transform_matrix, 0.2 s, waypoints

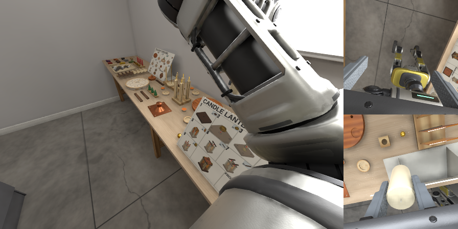R 313 -504 1171, 0 0 -100, -100 1 0, 38. L 309 152 1406, 0 0 -100, 0 -100 0, 110. Base. Head -35 40. Camera 113 -49 1370, 63 -44 -64, -57 -82 0
right matrix: -0.006 -1.000 -0.004 0.313 -1.000 0.006 -0.002 -0.504 0.002 0.004 -1.000 1.171; gripper: 0.038
left matrix: 1.000 0.001 -0.004 0.309 0.001 -1.000 0.001 0.152 -0.004 -0.001 -1.000 1.406; gripper: 0.110
base: 0.000 0.000 0.000
head: -0.609 0.697

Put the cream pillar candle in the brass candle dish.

right matrix: -0.006 -1.000 -0.001 0.311 -1.000 0.006 -0.002 -0.504 0.002 0.001 -1.000 1.172; gripper: 0.029
left matrix: 1.000 0.000 -0.001 0.306 0.000 -1.000 0.001 0.152 -0.001 -0.001 -1.000 1.407
base: -0.029 0.000 -0.002
